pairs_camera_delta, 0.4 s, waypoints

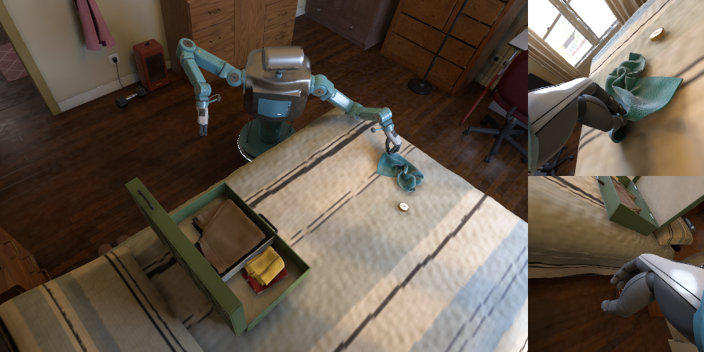R -325 -255 1838, -7 55 83, -6 83 -56, 36, tips 15 21 124, 21 72 125, 4 72 125. L 711 -139 1882, 0 66 75, -76 -48 43, 0, tips 15 -38 125, 24 -50 126, 5 -52 125. Base. Camera 1409, 7 -61 -79

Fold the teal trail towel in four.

R: position x=+0 y=+0 z=+0 grip=+1 thumb thumb_x=+0 thumb_y=-1 thumb_z=+0 index index_x=-1 index_y=+1 index_z=+0 middle middle_x=+0 middle_y=+1 middle_z=+0 | L: position x=-28 y=-22 z=-16 rotation rx=-0.2 ry=+1.8 rz=+1.6 thumb thumb_x=+2 thumb_y=-22 thumb_z=-8 index index_x=-5 index_y=+15 index_z=-6 middle middle_x=+0 middle_y=+5 middle_z=-2 | base forward=+0 left=+0 turn_left=+0.0
